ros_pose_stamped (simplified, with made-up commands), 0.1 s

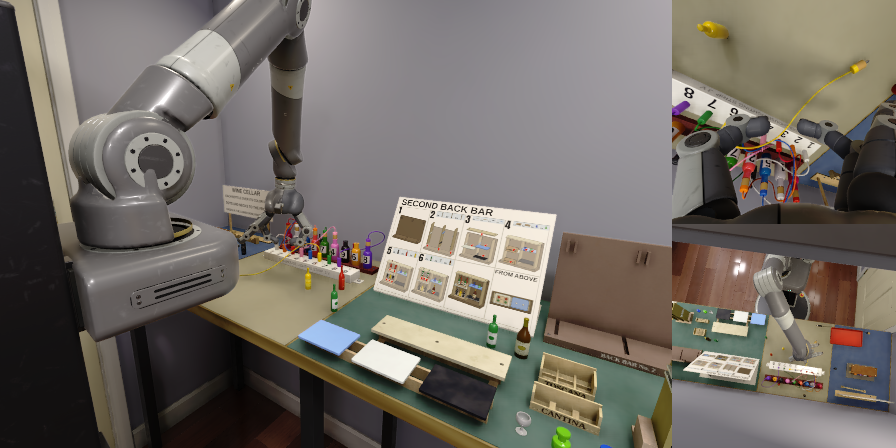R 534 273 961, 2 10 -99, -58 81 7, 33, tips 0 -29 158, 30 122 159, 0 26 160, -30 124 157. Base. Camera -106 -501 1275, 73 64 -25, 66 -75 1
pose: {position: {x: 0.5342, y: 0.2727, z: 0.9607}, orientation: {x: -0.304, y: 0.951, z: 0.044, w: 0.024}}
gripper: {position: 0.0326}
thumb: {thumb_x: 0.0000, thumb_y: -0.0294, thumb_z: 0.1580}
index: {index_x: 0.0303, index_y: 0.1224, index_z: 0.1591}
middle: {middle_x: 0.0000, middle_y: 0.0265, middle_z: 0.1598}
ring: {ring_x: -0.0303, ring_y: 0.1244, ring_z: 0.1571}
base: {forward: 0.0000, left: 0.0000, turn_left: 0.000}

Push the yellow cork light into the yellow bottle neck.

pose: {position: {x: 0.5173, y: 0.2827, z: 0.9566}, orientation: {x: -0.248, y: 0.968, z: 0.032, w: -0.027}}
gripper: {position: 0.0325}
thumb: {thumb_x: 0.0000, thumb_y: -0.0293, thumb_z: 0.1580}
index: {index_x: 0.0303, index_y: 0.1251, index_z: 0.1565}
middle: {middle_x: 0.0000, middle_y: 0.0266, middle_z: 0.1597}
ring: {ring_x: -0.0303, ring_y: 0.1241, ring_z: 0.1575}
